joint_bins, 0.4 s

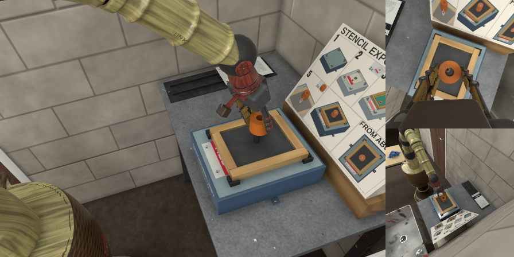R joints -4 24 15 94 11 27 -24, 721 74 218, 34 11 -94, 32 -95 0, 54. Torso joints 248. Base. Camera 400 -399 800, 18 66 -73, 93 -35 -9

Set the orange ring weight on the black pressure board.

126 128 129 128 130 127 127 86 128 128 128 128
